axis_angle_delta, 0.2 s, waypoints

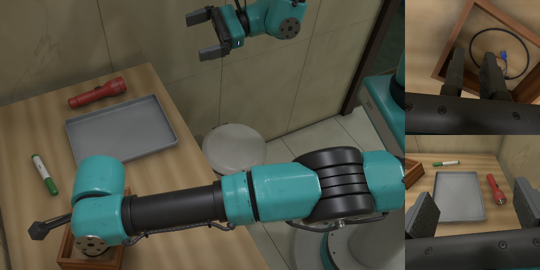R 621 -255 243, 98 13 -13, 16 -95 26, 94. L 899 148 87, 28 4 -96, 14 -99 0, 22. Camera 735 524 862, -10 -61 -78, -99 16 0

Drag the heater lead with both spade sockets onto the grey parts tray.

right position: 0.0 0.0 0.0
left position: 0.2 -0.3 -3.4; rotation: 0.22 -0.08 -0.97 0.5
